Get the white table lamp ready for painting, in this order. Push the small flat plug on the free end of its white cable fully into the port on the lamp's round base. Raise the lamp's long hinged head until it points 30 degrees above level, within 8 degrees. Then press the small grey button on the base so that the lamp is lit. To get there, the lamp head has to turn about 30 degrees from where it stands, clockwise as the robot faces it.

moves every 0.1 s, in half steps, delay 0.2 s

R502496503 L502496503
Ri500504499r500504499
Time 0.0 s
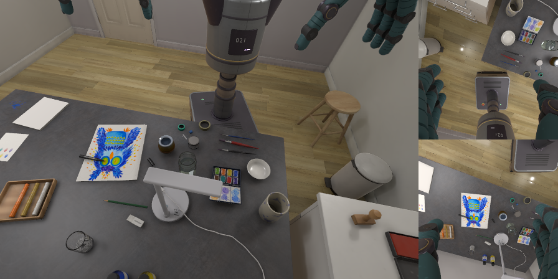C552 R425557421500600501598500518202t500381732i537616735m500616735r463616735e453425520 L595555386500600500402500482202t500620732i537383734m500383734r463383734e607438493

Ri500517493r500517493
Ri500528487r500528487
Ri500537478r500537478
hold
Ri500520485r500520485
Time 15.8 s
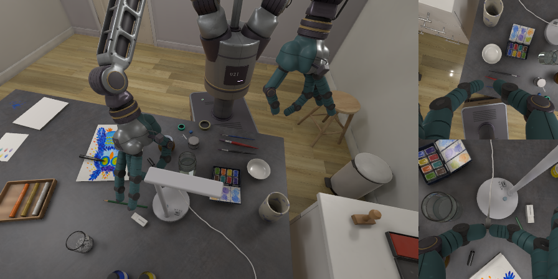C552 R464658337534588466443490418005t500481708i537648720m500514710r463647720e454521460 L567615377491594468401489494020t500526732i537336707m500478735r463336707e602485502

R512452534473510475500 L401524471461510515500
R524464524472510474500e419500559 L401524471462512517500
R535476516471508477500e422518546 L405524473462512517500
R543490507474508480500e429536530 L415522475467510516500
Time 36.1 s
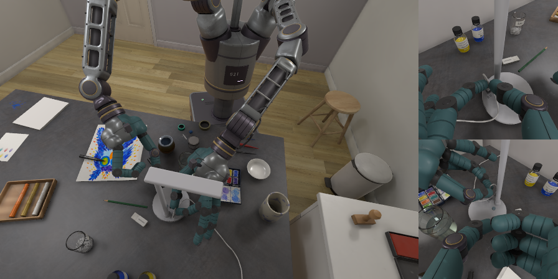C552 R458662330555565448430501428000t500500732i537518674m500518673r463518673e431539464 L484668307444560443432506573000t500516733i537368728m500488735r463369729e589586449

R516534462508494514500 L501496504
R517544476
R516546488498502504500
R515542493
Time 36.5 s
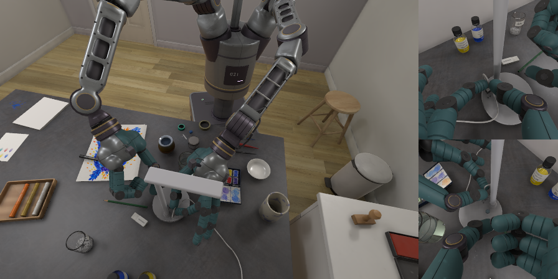C552 R460669320551575458435501424000t500500732i537518674m500518673r463518673e442549452 L484668307444560443432506573000t500516733i537368728m500488735r463369729e589586449

R512524499
L502496503
R501496504
hold
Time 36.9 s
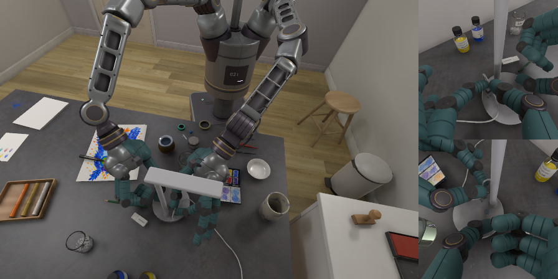C552 R462675318551574457435500424000t500500732i537518674m500518673r463518673e442552450 L484668307444560443432506573000t500516733i537368728m500488735r463369729e589586449

hold
hold
R502498503
R502504503
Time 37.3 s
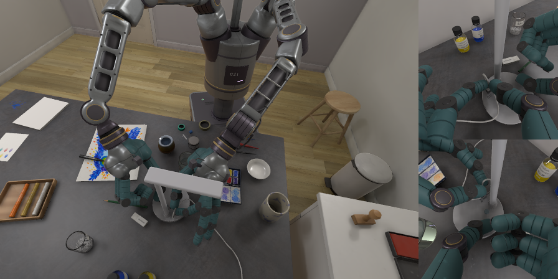C552 R462675319550574456434500424000t500500732i537518674m500518673r463518673e442552451 L484668307444560443432506573000t500516733i537368728m500488735r463369729e589586449

R502506503
R500508503
R500506503
R502494503
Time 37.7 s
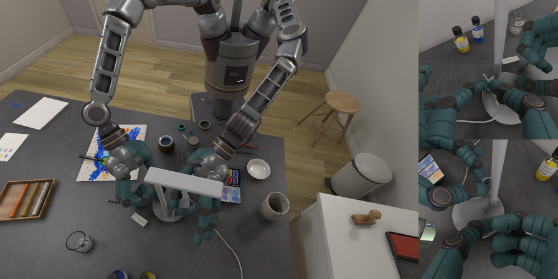C552 R462677319551574456435500424000t500500732i537518674m500518673r463518673e442553450 L484668307444560443432506573000t500516733i537368728m500488735r463369729e589586449

R501494502
hold
hold
hold
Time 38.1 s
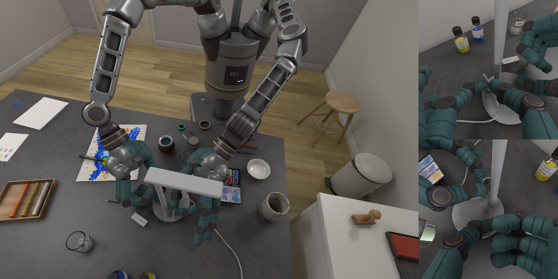C552 R462677319550574456434500424000t500500732i537518674m500518673r463518673e442553450 L484668307444560443432506573000t500516733i537368728m500488735r463369729e589586449

hold
R501496504
R500500503
R500506503
R500512503
R500514503
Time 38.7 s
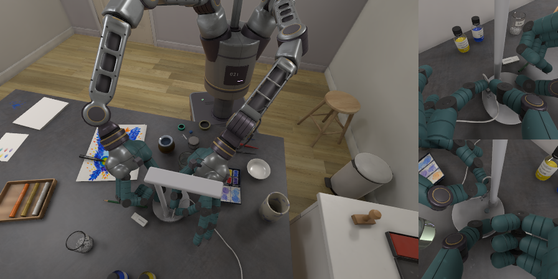C552 R462677319551574456435500424000t500500732i537518674m500518673r463518673e442553450 L484668307444560443432506573000t500516733i537368728m500488735r463369729e589586449

hold
Rt500499502
R499514506
Rt500498502
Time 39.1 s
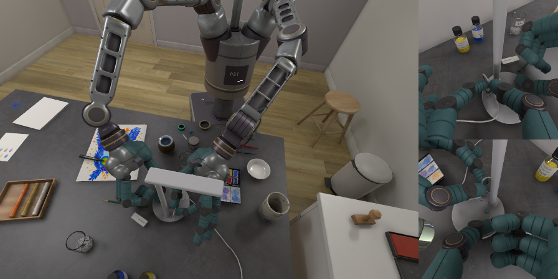C552 R462677318551574456435499424000t500501731i537518674m500518673r463518673e442554450 L484668307444560443432506573000t500516733i537368728m500488735r463369729e589587449

Rt500497502 L502496503
L502496503
Rt500496503 Lt500493497m500509496
Rt500495503 L500496503500494500500t500491497i500503502m500512495r500502501
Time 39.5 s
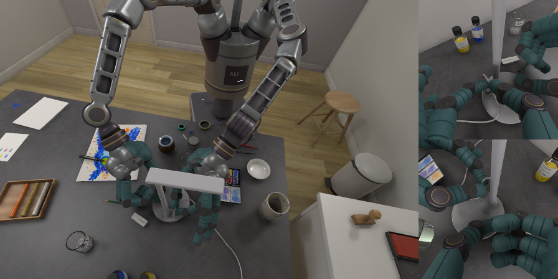C552 R462677318551574455435499424000t500502731i537518674m500518673r463518673e442554450 L484668307444560443432506573000t500516733i537368728m500488735r463369729e589587449

L501496504500488500500i500505502r500504502
Rt500495503 L501498504500490500500i500505503m500513495r500505503
R498516507t500494503 Li500504502r500505502
L502502503i500503501
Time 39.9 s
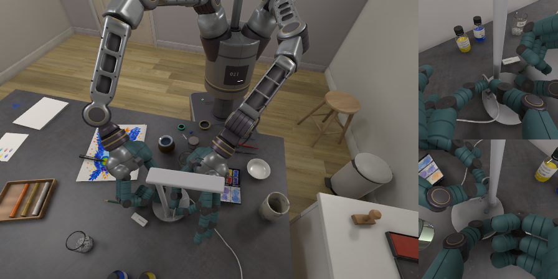C552 R462677318551574455435499424000t500502731i537518674m500518673r463518673e442554450 L484668307447560440428506570000t500515732i537372730m500487735r463371730e588582449

Rt500494503 L501504504i500502501
Rt500494503 L501504504r500501500
L502506503
Rt500494503 Li500501500
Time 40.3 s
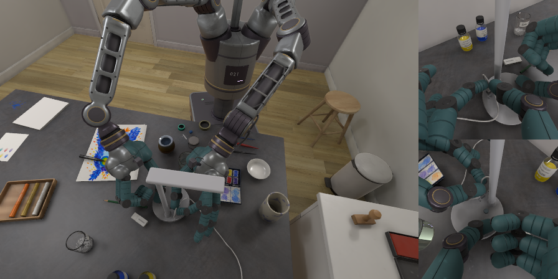C552 R462677318551574455435499424000t500501731i537518674m500518673r463518673e442554450 L484668307447560440428506569000t500515733i537375732m500487735r463375732e588582449

hold
Rt500493504
L501506504
hold
L502506506500498500500
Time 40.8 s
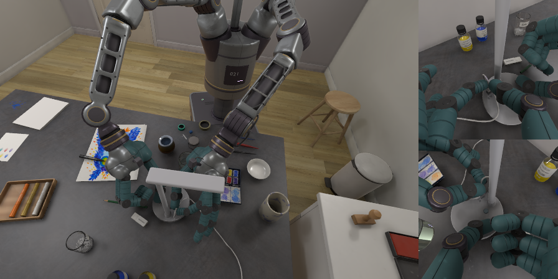C552 R462677318551573455435499424000t500501732i537518674m500518673r463518673e442554450 L484668307447560440428506569000t500515733i537376732m500487735r463376732e588582449

L503506508502494499500
L503508508
hold
L502510503
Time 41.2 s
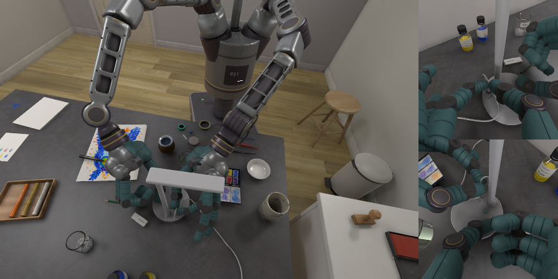C552 R462677318551573455434499424000t500500732i537518674m500518673r463518673e442555450 L484668307448560439426506567000t500515733i537376732m500487735r463376732e587579449

L502514503
L502516506
Rt500493504 L504516505
L504518505t500494498i500495498m500509497r500495498
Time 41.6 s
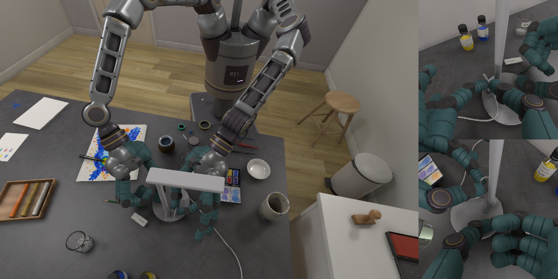C552 R462677318551573455434499424000t500500732i537518674m500518673r463518673e442555450 L484668307449560438426506567000t500515733i537376732m500487735r463376732e587579449

Li500490496r500490496
Li500487494r500488494
Li500489494r500489495
hold
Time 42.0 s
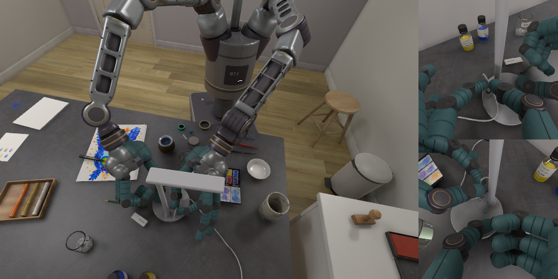C552 R462677318551573455434499425000t500500732i537518674m500518673r463518673e442555450 L484668307449560438426506567000t500515733i537369729m500487735r463369729e587579449

Li500495497r500495497
L504520505
L507522505
hold
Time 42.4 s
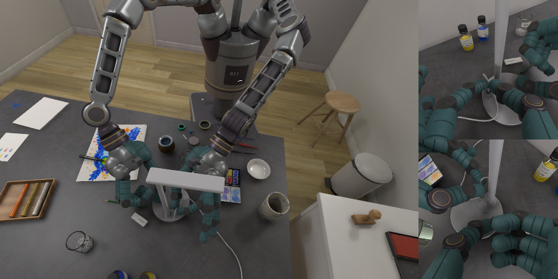C552 R462677318551573455434499425000t500500732i537518674m500518673r463518673e442555450 L484668307449559438426506567000t500515733i537360724m500487735r463360725e587579449

L507524505
L504526505
Rt500492503
hold
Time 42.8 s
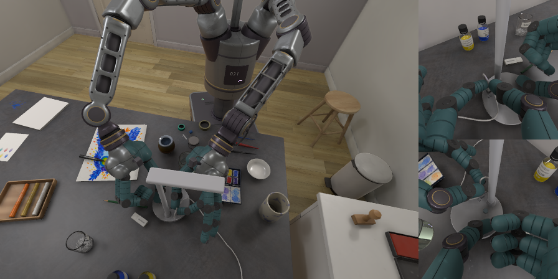C552 R462677318551573455434499425000t500500732i537518674m500518673r463518673e442555450 L485668307448559438426506567000t500515733i537359724m500487735r463359724e587580449

hold
L504520505
L504512505
L502506503
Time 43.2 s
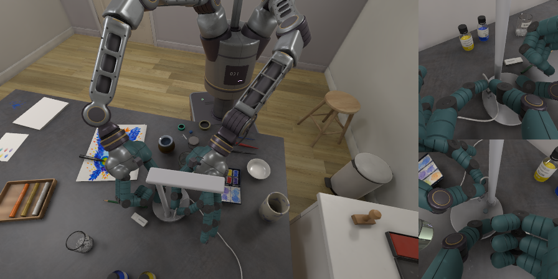C552 R462677318551573455434499425000t500500732i537518674m500518673r463518673e442555450 L484668307448559438426506567000t500515733i537359724m500487735r463359724e587580449

R502516509t500493504 L502500503i500501501r500501501
L500496503i500502501r500502501
L500492503t500494497i500503502r500503502
Lt500493497i500506503m500511496r500506503
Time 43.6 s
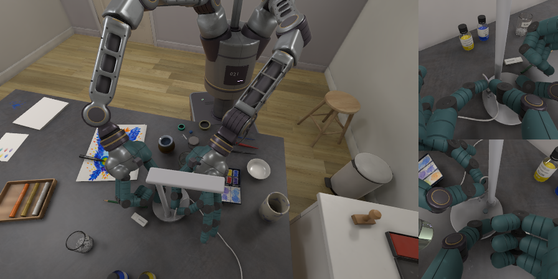C552 R462677318551574455434499425000t500500732i537518674m500518673r463518673e442554450 L485668307449560439426506567000t500516733i537360724m500487735r463360724e587579449

Li500509505r500509505
Li500509505r500510505
Li500509504r500509504
hold
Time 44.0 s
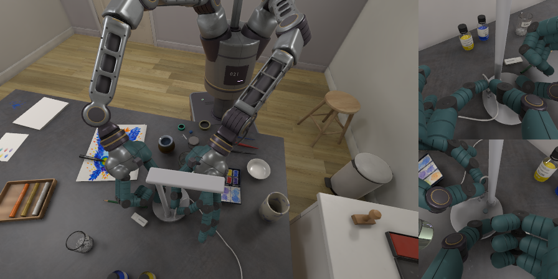C552 R462677318551574455434499425000t500500732i537518674m500518673r463518673e442554450 L484667307449561439426506567000t500516733i537368729m500488735r463369729e586578449

Li500505502r500504502
Rt500494504 L501496502
hold
hold
L500498503
